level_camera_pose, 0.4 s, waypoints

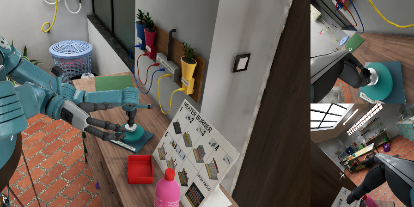R -85 428 586, 90 25 36, 36 3 -93, 96, tips 15 -12 123, 21 106 124, 4 106 125. L -77 773 1040, 0 100 0, 21 0 -98, 16, tips 15 -24 124, 15 -65 125, 7 -45 63. Base. Camera 877, 3 54 84, 100 -5 0
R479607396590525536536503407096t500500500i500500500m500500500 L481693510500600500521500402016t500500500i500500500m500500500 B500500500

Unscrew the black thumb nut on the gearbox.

L481693510500600500497500400018t500502500i500499500
